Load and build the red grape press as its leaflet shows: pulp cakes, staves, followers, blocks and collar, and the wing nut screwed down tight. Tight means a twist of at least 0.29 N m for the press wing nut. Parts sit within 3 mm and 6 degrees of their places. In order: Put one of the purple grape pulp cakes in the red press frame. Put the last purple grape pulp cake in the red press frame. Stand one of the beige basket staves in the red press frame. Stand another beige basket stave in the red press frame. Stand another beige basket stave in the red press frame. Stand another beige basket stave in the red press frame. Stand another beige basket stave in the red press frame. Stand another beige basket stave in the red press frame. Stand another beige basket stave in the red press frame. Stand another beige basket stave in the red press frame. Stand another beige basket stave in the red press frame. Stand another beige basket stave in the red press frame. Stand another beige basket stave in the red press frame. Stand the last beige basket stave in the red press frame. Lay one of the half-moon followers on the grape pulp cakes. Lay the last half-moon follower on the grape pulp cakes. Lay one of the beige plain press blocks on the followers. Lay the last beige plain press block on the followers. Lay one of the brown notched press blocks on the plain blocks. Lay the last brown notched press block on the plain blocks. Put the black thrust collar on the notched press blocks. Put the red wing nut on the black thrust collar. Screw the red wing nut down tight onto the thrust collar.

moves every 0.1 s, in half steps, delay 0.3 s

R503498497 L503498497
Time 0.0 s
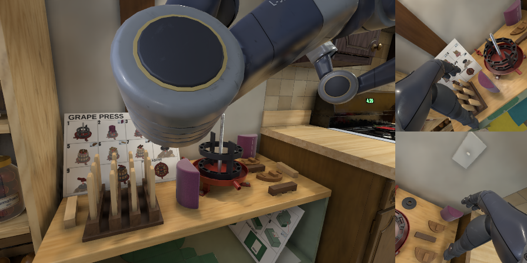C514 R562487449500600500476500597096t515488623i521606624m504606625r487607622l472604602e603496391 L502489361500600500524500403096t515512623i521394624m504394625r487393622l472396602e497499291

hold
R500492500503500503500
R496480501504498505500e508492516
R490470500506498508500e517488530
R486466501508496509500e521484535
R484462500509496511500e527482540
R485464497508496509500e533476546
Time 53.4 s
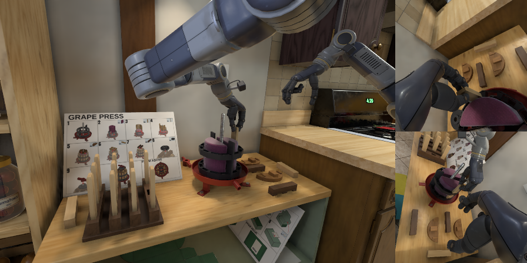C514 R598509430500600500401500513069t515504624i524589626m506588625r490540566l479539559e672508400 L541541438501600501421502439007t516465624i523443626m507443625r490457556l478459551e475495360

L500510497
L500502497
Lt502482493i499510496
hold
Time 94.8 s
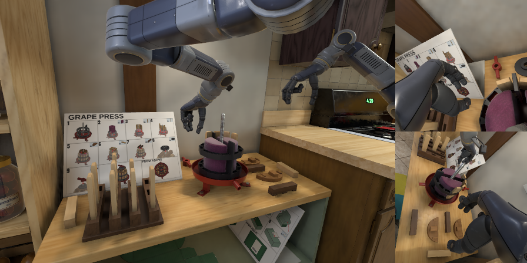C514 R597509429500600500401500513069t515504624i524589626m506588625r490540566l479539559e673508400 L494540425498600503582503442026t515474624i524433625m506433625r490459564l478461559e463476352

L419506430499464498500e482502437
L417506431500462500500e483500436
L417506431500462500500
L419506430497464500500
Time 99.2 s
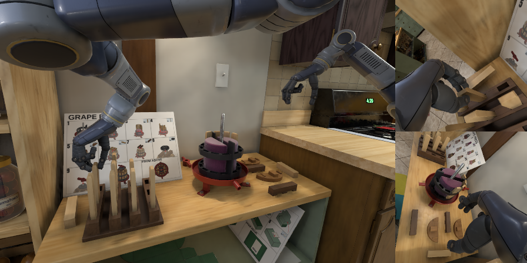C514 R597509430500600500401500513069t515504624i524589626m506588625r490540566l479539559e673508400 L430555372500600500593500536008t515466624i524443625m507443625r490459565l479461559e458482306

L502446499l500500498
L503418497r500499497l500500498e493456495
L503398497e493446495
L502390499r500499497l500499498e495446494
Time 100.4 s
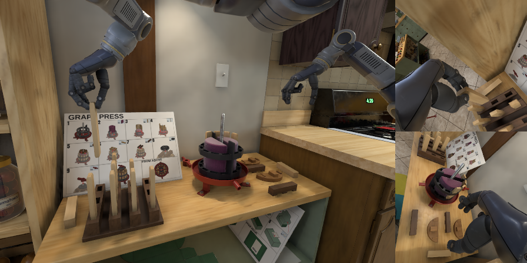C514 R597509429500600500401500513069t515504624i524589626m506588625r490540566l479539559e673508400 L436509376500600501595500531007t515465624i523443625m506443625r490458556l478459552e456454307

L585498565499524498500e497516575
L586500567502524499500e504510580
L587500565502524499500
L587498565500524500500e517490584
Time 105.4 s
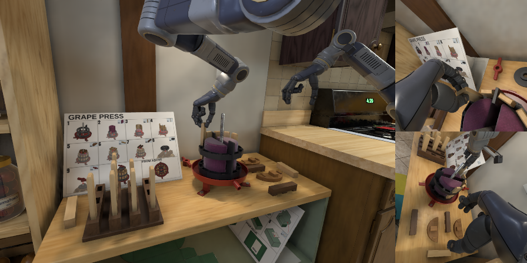C514 R598509430500600500401500513069t515504624i524589626m506588625r490540566l479539559e673508401 L508537434499600502593501464007t515465624i523443625m506443625r490458556l478458551e478464373

L500524497e508512506
L500520497e507508505
hold
L499504496
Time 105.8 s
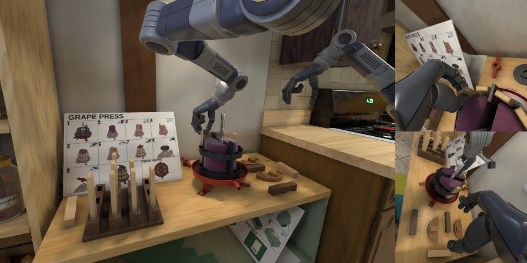C514 R598509430500600500401500513069t515504624i524589626m506588625r490540566l479539559e673508400 L508544434499600502593501464007t515465624i523443625m506443625r490458556l478458551e479467374

hold
hold
L499500498t502488496i499507497m499506497
Lt501496499i500502499m500502499
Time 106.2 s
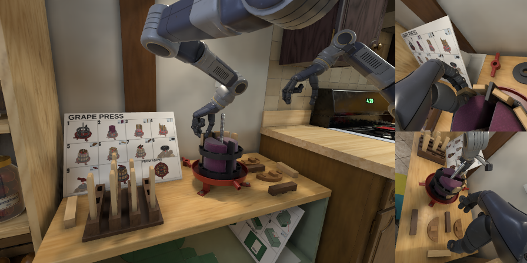C514 R598509429500600500401500513069t515504624i524589626m506588625r490540566l479539559e672508399 L508546434499600502593501463007t515465624i523443625m506443625r490458556l478458551e479468374

Lt500501500i500499500m500499500
Lt500502500i500498500m500498500
Lt500503500i499497500m500497500
L500496497t500505500i500496500m500496500
L499476496t500509500i500492500m500493500r500500503l501502503
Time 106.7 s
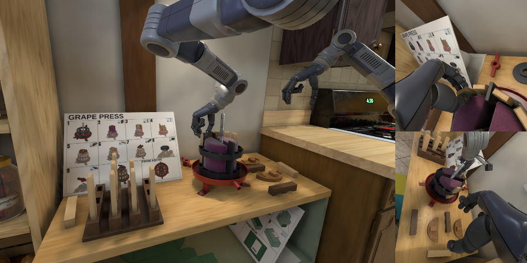C514 R598509430500600500401500513069t515504624i524589626m506588625r490540566l479539559e672508399 L508546434499600502593501463010t515466624i523442625m506441625r490458556l478458551e479468374

L494458492500498500500t500507500m500494500r500501504l501503505
L472466469500490500500t500503500r500502507l501503505
L447484445500480500500r500501504l500501505e461486462
L428500432500476500500m500499500r500500504e455490449
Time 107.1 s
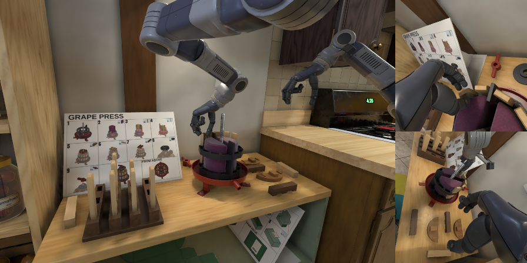C514 R598509430500600500401500513069t515504624i524589626m506588625r490540566l479539559e672508399 L507541434499600502593501464024t515474624i523434625m506435625r490458558l478460553e478466373

L422508427499474498500r500500502l500499503e453498443
L419510430499474498500r500500502l501500502e456500438
L416510432498472501500r500500502e461500437
L412510438498472501500r500500502e464500434
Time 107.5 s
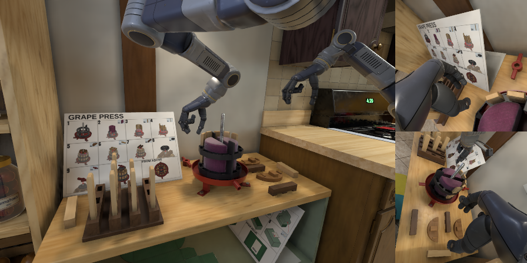C514 R597509430500600500401500513069t515504624i524589626m506588625r490540566l479539559e672508399 L494540420499600502598501480026t515474624i523433625m506433625r490459564l478461558e468464362

L412508443499472498500e469498437
L407508447499472498500r500501501e475494438
L405508451498474501500e480496444
L403506458498474501500e484500449
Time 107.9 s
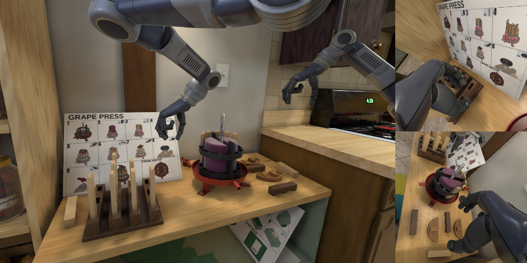C514 R597509430500600500401500513069t515504624i524589626m506588625r490540566l479539559e672508399 L475543407500600501600500501026t515474624i523433625m506433625r490459566l479461559e460463347

L400504463500472500500e487500453
L401504468500474500500e491504464
L407502473500476500500e495504475
L425502479500480500500e497504487
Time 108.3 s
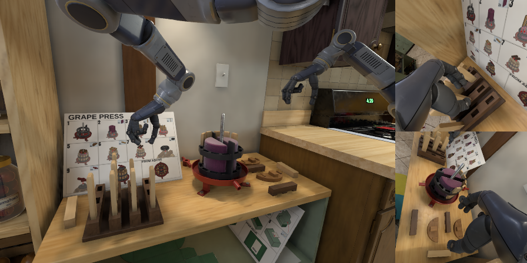C514 R597509430500600500401500513069t515504624i524589626m506588625r490540566l479539559e672508399 L453544398500600500598500521026t515474624i523433625m506433625r490460566l479461559e457463335

L446502485498486501500e499504496
L472498492498492501500
hold
hold
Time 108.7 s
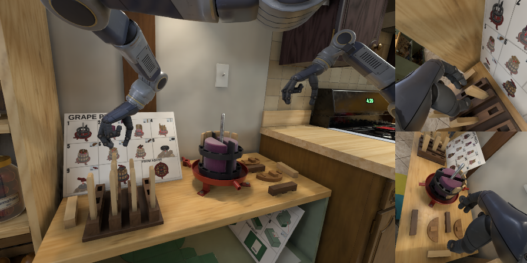C514 R597509430500600500401500513069t515504624i524589626m506588625r490540566l479539559e672508399 L436545393500600500593500536026t515474624i523433625m506433625r490460566l479461559e456463331

hold
hold
hold
hold
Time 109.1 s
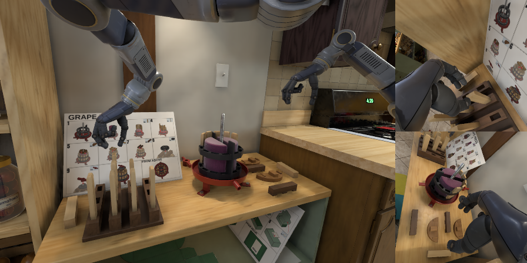C514 R597509430500600500401500513069t515504624i524589626m506588625r490540566l479539559e672508399 L435545393500600499593500537026t515474624i523433625m506433625r490460566l479461559e456464331

L504500499
hold
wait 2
L500520497
L502540496502502499500
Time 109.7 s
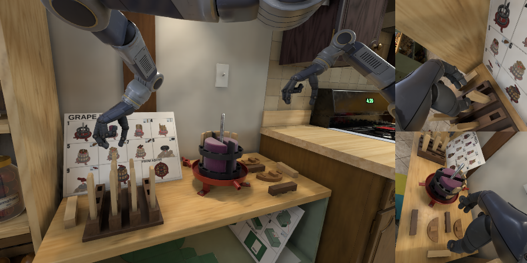C514 R597509430500600500401500513069t515504624i524589626m506588625r490540566l479539559e672508399 L436545393500600499593500537026t515474624i523433625m506433625r490460566l479461559e456464331

L503546497
L500538497e503520513
L502522499
hold
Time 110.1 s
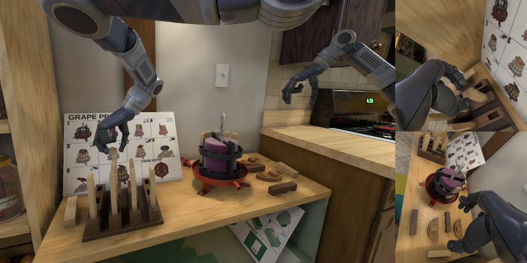C514 R597509430500600500401500513069t515504624i524589626m506588625r490540566l479539559e672508399 L436552393501600500593500536026t515474624i523433625m506433625r490460566l479461559e456468331

L502498499501500502500
hold
hold
Lt500497500i500504500m500504500
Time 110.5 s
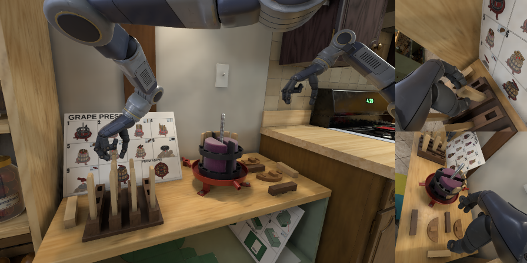C514 R597509430500600500401500513069t515504624i524589626m506588625r490540566l479539559e673508399 L436555393500600500593500536026t515474624i523433625m506433625r490460566l479461559e456469332

Lt500496500
Li500505500m500505500
Lt500496500i500505500m500505500
Li500505500m500505500
Lt500497500i500505500m500505500
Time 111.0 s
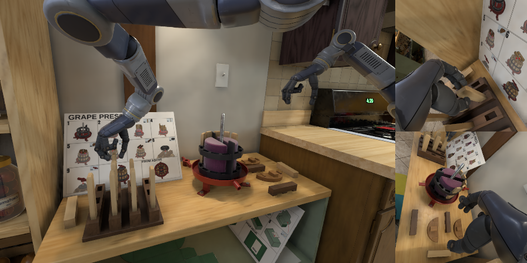C514 R597509430500600500401500513069t515504624i524589626m506588625r490540566l479539559e672508399 L436555393500600500593500536020t515471624i523436625m506436625r490460566l479461559e456469332

Lt500497500i500505500m500505500
Lt500496500i500505500m500505500
Lt500501500i500502500m500503500
Lt501493498i500503498m500502498r500500499
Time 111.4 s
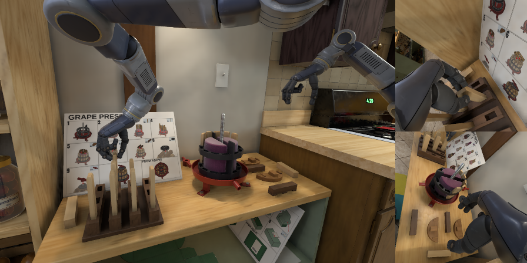C514 R597509430500600500401500513069t515504624i524589626m506588625r490540566l479539559e672508399 L436555393500600500593500536011t515468624i523442626m506442625r490460566l479461559e456469332

Lt501486495i499505497m499505497r500500497l500500498
Lt502480493i498508497m499507496
L502494499r500500497l501500497
L502474499i498509497m500508496r500500497
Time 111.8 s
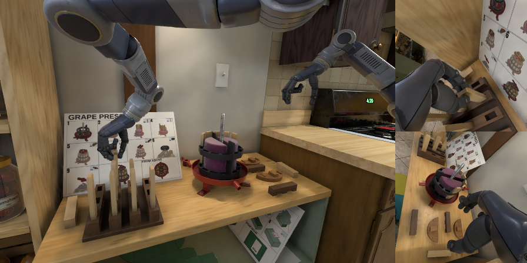C514 R597509430500600500401500513069t515504624i524589626m506588625r490540566l479539559e672508399 L436555393500600500593500536009t515468624i524444625m507444625r490460566l479461559e456469332

L502448499r500500497l501499497
L503422497r500500497
L511410501r500500497l500500498e499450493
L538422515500504500500l500500498e503456510
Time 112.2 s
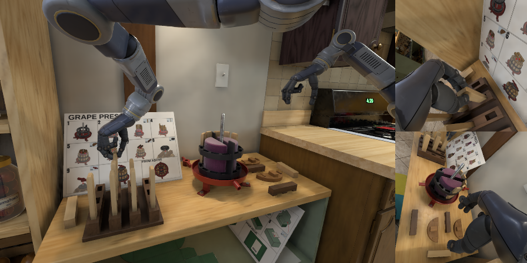C514 R597509430500600500401500513069t515504624i524589626m506588625r490540566l479539559e672508399 L436552393500600500593500536007t515466624i523444625m506444625r490460562l479461556e456466331

L568442529500508500500r500499497l500500498e508468532
L587456537499508498500e511480545
L590460537499508498500e513484547
L590460537500508500500r499499499l500499499e515486550
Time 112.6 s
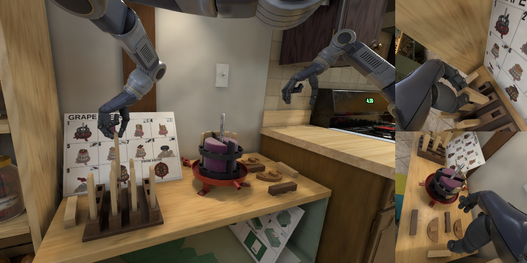C514 R597509429500600500401500513069t515504624i524589626m506588625r490540566l479539559e672508399 L441535395500600501594500534007t515466624i523444625m507444625r490460559l479460553e456457332

L589460536500508500500e519488554
L589460536500508500500e524490561
L587462537500510500500r500498499l500499499e531474563
L589462538500510500500e541456565
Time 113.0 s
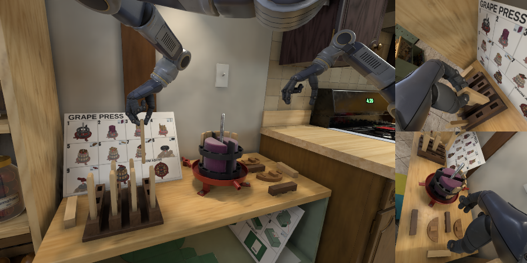C514 R597509430500600500401500513069t515504624i524589626m506588625r490540566l479539559e672508399 L461526404500600500596500528007t515466624i523444625m507444625r490459557l479460552e460454343

L589460536500508500500e551444565
L589458536499508498500e550460560
L587460537500508497500e546480556
L586462535502508499500e547490554
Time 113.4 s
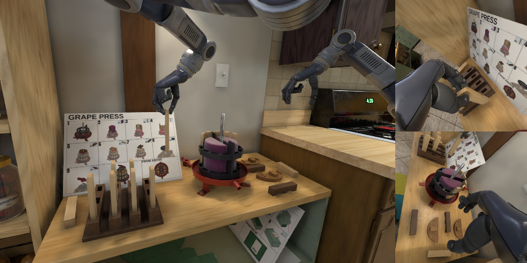C514 R597509430500600500401500513069t515504624i524589626m506588625r490540566l479539559e672508399 L480518412499600500598501522007t515466624i523444625m507444625r490457556l478458551e468445357

L579464533500508500500e549490550
L564472525500506500500
L547480516500504500500
L522488508
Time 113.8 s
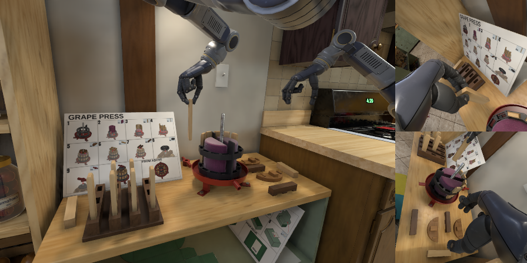C514 R597509430500600500401500513069t515504624i524589626m506588625r490540566l479539559e672508399 L499509421500600500599500516007t515466624i523444625m507444625r490457556l478458551e479441368

hold
hold
hold
L500498497
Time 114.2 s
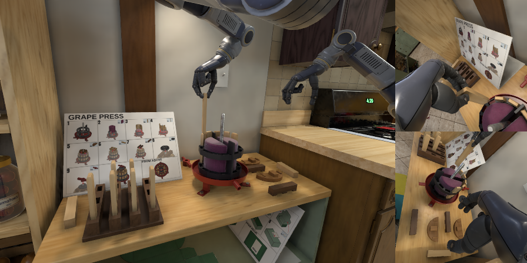C514 R598509430500600500401500513069t515504624i524589626m506588625r490540566l479539559e672508399 L507506424499600500599501513007t515466624i523444625m507444625r490457556l478458551e483441372

hold
L499502496
L495508497503498500500
L493518495504498502500e500500500
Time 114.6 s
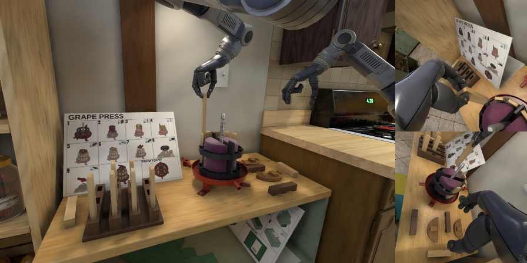C514 R597509430500600500401500513069t515504624i524589626m506588625r490540566l479539559e672508399 L507506424500600500599500513007t515466624i523444625m507444625r490457556l478458551e483441372

L496528495e507492502
L499538496e509500508
L500546497e507514512
L500544497
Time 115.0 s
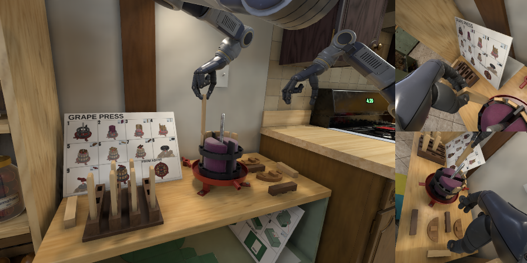C514 R597509430500600500401500513069t515504624i524589626m506588625r490540566l479539559e673508399 L506509424499600501599501514007t515466624i523444625m507444625r490457556l478458551e483441372

L500532497
L499520498
L500512497
L500508497
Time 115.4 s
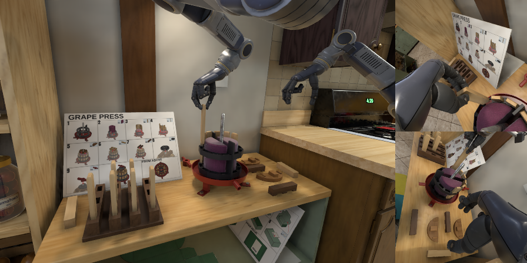C514 R598509430500600500401500513069t515504624i524589626m506588625r490540566l479539559e672508399 L506518424499600501599501514007t515466624i523444625m507444625r490457556l478458551e483444374

L500510497
L500510497
hold
hold
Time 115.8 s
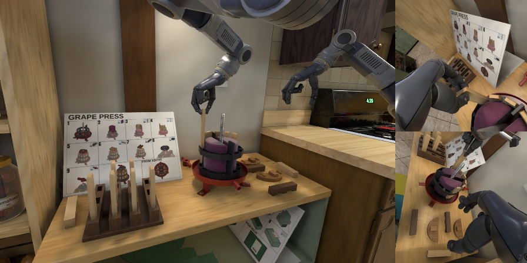C514 R598509430500600500401500513069t515504624i524589626m506588625r490540566l479539559e673508399 L506521424499600502599501514007t515466624i523444625m507444625r490457556l478458551e483446375

hold
hold
hold
L496498495
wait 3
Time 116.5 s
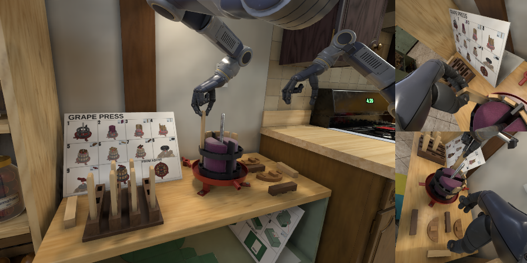C514 R598509430500600500401500513069t515504624i524589626m506588625r490540566l479539559e672508399 L506522424499600502599501514007t515466624i523444625m507444625r490457556l478458551e483446375

L500514497
L500530497
L500544497e506522511
L499550498500502500500
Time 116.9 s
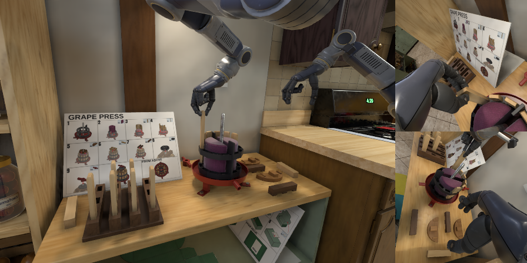C514 R598509430500600500401500513069t515504624i524589626m506588625r490540566l479539559e672508399 L506522424499600502599501514007t515466624i523444625m507444625r490457556l478458551e483447375

L499550498
L500546497
L500538497
L500532497
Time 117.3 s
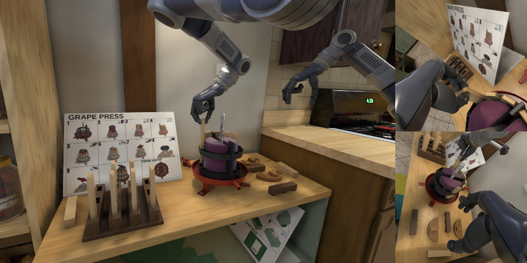C514 R598509430500600500401500513069t515504624i524589626m506588625r490540566l479539559e673508399 L506532424499600501599501513007t515466624i523444625m507444625r490457556l478458551e484453377

L499530496e505516506
L499528496e509512508
L500524497
L500520497
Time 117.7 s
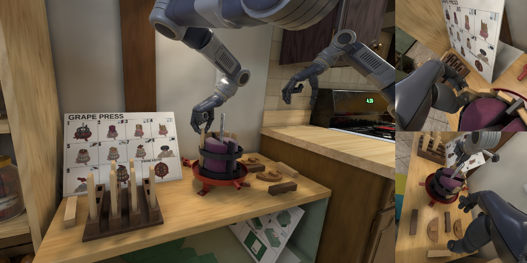C514 R598509430500600500401500513069t515504624i524589626m506588625r490540566l479539559e672508399 L506541424499600501599501513007t515466624i523444625m507444625r490457556l478458551e485457378

hold
hold
hold
hold
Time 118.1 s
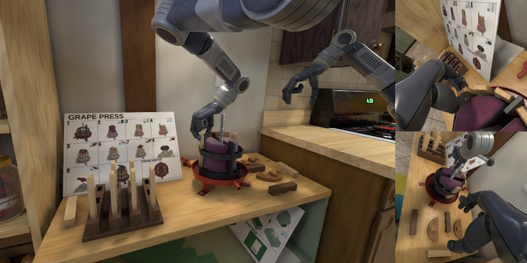C514 R598509430500600500401500513069t515504624i524589626m506588625r490540566l479539559e673508400 L506546424498600501599501513007t515466624i523444625m507444625r490457556l478458551e485459379

hold
Lt501492497i499504498m499504498
Lt500501500i500501500m500501500
Lt500502500i500498500m500499500
Lt500502500i500497500m500497500
Lt500503500i500496500m500496500
L499496498t500507500i500491500m500490500r500501502l500501501
L499476498t500509501m500492500r500503503l501503503
L496454495t500506501r500502506l501502505
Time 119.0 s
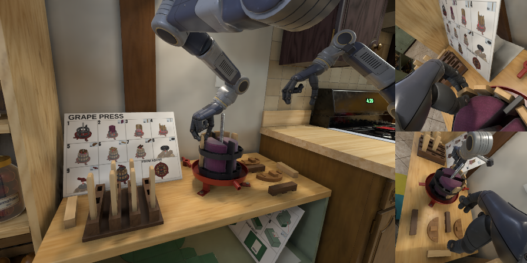C514 R598509430500600500401500513069t515504624i524589626m506588625r490540566l479539559e673508400 L506546424499600501599501513011t515468624i523442625m507442625r490457556l478458551e485460379

L479446478500498500500t500501500r500501504
L460452458500496500500t500498500l500500502e461462462
L439476439500494500500r500500502l500500502e450468448
L426500426500492500500r500500502e442482436
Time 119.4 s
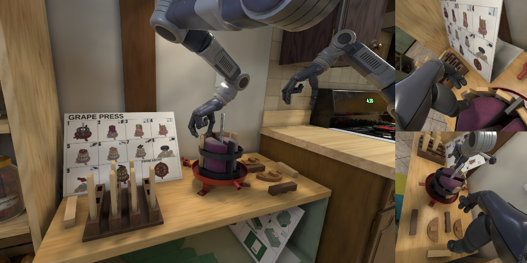C514 R598509430500600500401500513069t515504624i524589626m506588625r490540566l479539559e673508400 L506540423499600501599501513028t515476624i523433625m507433625r490460560l479461555e482455376

L420512421499492498500e444488429
L420514421499492498500r500500502l500500502e449486425
L421512420500492500500r500500502e454486422
L421512420500492500500r500500502e459486419
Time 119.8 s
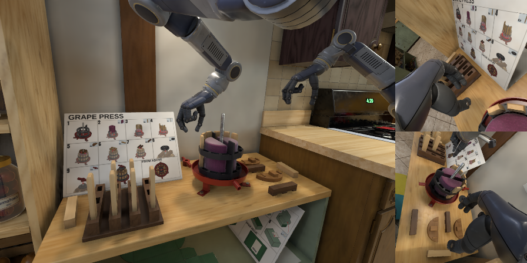C514 R598509430500600500401500513069t515504624i524589626m506588625r490540566l479539559e672508399 L492536410499600501598501518026t515474624i523433625m507433625r490459563l478461557e471450362

L421512420498492501500r500500502l501500501e463488414
L421512420497492500500e464510406
L421512420499492498500e466526393
L421512423500492500500e474526389
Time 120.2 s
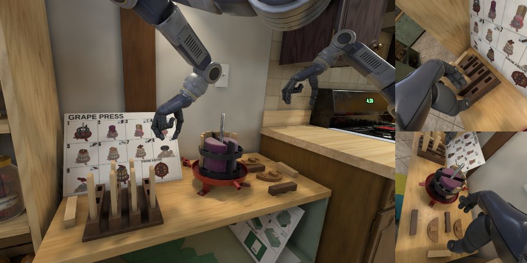C514 R597509430500600500401500513069t515504624i524589626m506588625r490540566l479539559e672508399 L474539393499600501597500524026t515474624i523433625m507433625r490459565l478461559e461447344

L421512423500492500500e488508401
L422512421500492500500e500492415
L424510423498492501500e505488421
L429510426500492500500e509490433
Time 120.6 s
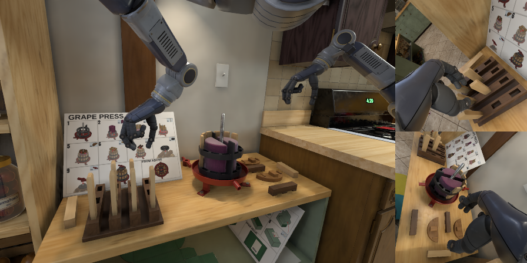C514 R597509429500600500401500513069t515504624i524589626m506588625r490540566l479539559e672508399 L457542376500600500595500530026t515474624i523433625m507433625r490459566l479461559e456450320

L440508440500494500500
L457504455500496500500
L478502477
hold
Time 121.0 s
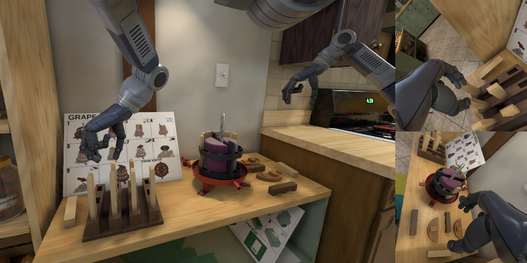C514 R597509429500600500401500513069t515504624i524589626m506588625r490540566l479539559e672508399 L441545359501600500594499535026t515474624i523433625m507433625r490459566l479461559e458448305

hold
hold
hold
hold
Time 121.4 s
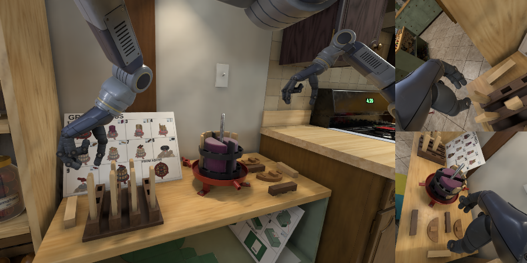C514 R597509429500600500401500513069t515504624i524589626m506588625r490540566l479539559e672508399 L436545355501600500593499536026t515474624i523433625m507433625r490459566l479461559e458448302

L504498499
hold
hold
hold
L502520499
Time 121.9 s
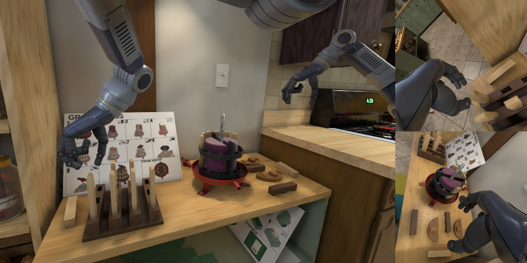C514 R597509429500600500401500513069t515504624i524589626m506588625r490540566l479539559e672508399 L437545356501600500593499536026t515474624i523433625m507433625r490459566l479461559e458448302

L502542499
L503548497501502502500
L502538499e495548494
L502522499e498538494
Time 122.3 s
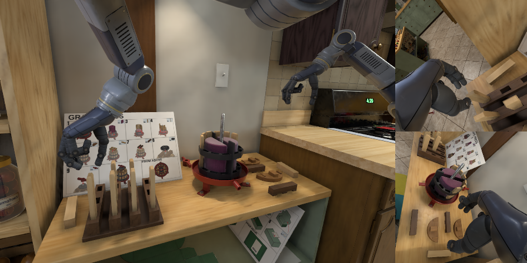C514 R597509429500600500401500513069t515504624i524589626m506588625r490540566l479539559e672508399 L437548356501600500593499536026t515474624i523433625m507433625r490459566l479461559e457451303

Le500516500
hold
hold
hold
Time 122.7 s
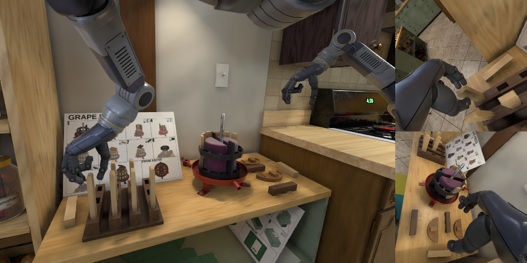C514 R597509429500600500401500513069t515504624i524589626m506588625r490540566l479539559e672508400 L437555356500600501593500535026t515474624i523433625m507433625r490459566l479461559e457458302

hold
hold
L500498497
hold
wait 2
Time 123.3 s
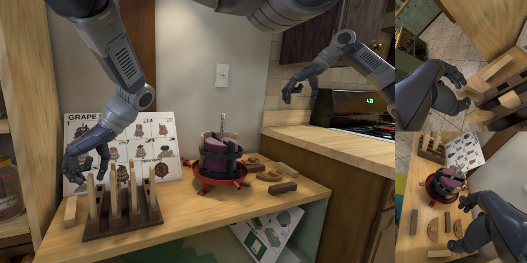C514 R597509429500600500401500513069t515504624i524589626m506588625r490540566l479539559e672508400 L437555356500600500593500536026t515474624i523433625m507433625r490459566l479461559e457458302

Lt500495500i500505500m500504500
hold
Li500505500m500504500
Lt500496500i500505500m500505500
Lt500496500i500505500
